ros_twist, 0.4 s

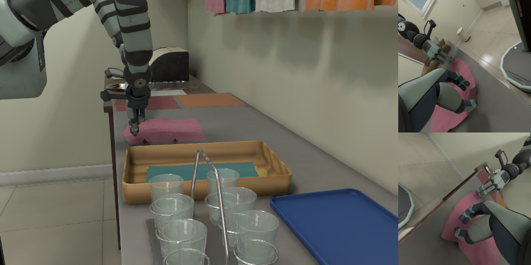R 356 -34 31, 0 -1 -100, 9 100 -1, 17, tips 13 27 102, 19 55 104, 5 57 103, -8 34 53. L 372 154 34, 0 -1 -100, 9 100 -1, 31, tips 12 -18 104, 20 -61 105, 5 -61 105, -9 -34 55. Base. Camera 236 -1071 342, 28 92 -29, 96 -29 0

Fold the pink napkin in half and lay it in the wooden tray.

right_twist: {linear: {x: 0.050, y: 0.010, z: 0.024}, angular: {x: 0.00, y: 0.00, z: 0.00}}
right_gripper: {position: 0.030}
right_thumb: {thumb_x: -0.001, thumb_y: -0.035, thumb_z: 0.008}
right_index: {index_x: 0.002, index_y: 0.021, index_z: 0.006}
right_middle: {middle_x: 0.000, middle_y: 0.014, middle_z: 0.006}
right_ring: {ring_x: 0.000, ring_y: 0.000, ring_z: 0.007}
left_twist: {linear: {x: -0.002, y: -0.011, z: 0.025}, angular: {x: 0.00, y: 0.00, z: 0.00}}
left_gripper: {position: 0.027}
left_thumb: {thumb_x: 0.001, thumb_y: -0.001, thumb_z: 0.000}
left_index: {index_x: 0.000, index_y: 0.004, index_z: 0.000}
left_middle: {middle_x: 0.000, middle_y: 0.000, middle_z: 0.000}
left_ring: {ring_x: 0.003, ring_y: 0.000, ring_z: 0.000}
cmd_vel: {linear: {x: 0.000, y: 0.000}, angular: {z: 0.000}}
